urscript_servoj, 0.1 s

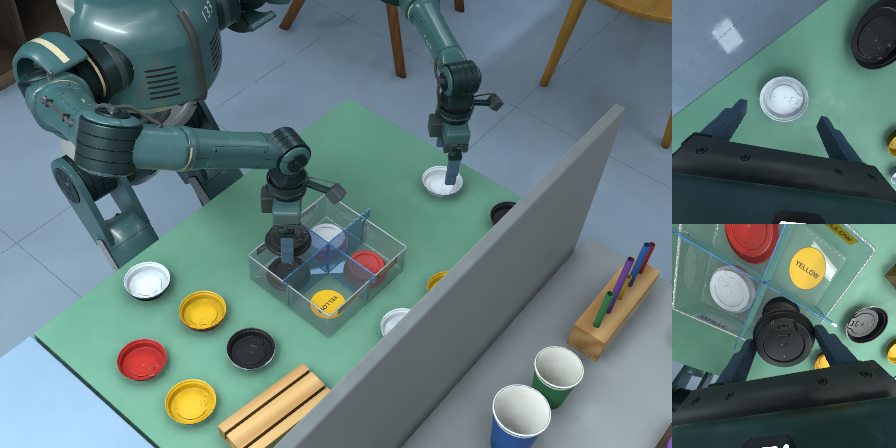R joints 115 19 -123 103 -70 64 32, 428 -66 899, 1 -1 -100, 65 -76 1, 82. L joints 81 55 -87 88 -95 86 -102, 502 325 855, 0 0 -100, 70 -71 0, 98. Torso joints 343. Base. Camera 1116 -802 2072, -41 52 -75, 76 65 3
servoj([2.0147, 0.3378, -2.1403, 1.7969, -1.2242, 1.1116, 0.5519]) # right
rq_move(64) # right
servoj([1.4083, 0.9622, -1.5111, 1.5415, -1.6617, 1.4969, -1.7812]) # left
rq_move(27) # left
set_torso([0.343])
set_base([0.000, 0.000, 0.0000])

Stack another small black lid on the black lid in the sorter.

servoj([2.0145, 0.3381, -2.1392, 1.7996, -1.2239, 1.1099, 0.5538]) # right
rq_move(67) # right
servoj([1.4062, 0.9618, -1.5116, 1.5437, -1.6630, 1.4951, -1.7784]) # left
rq_move(34) # left
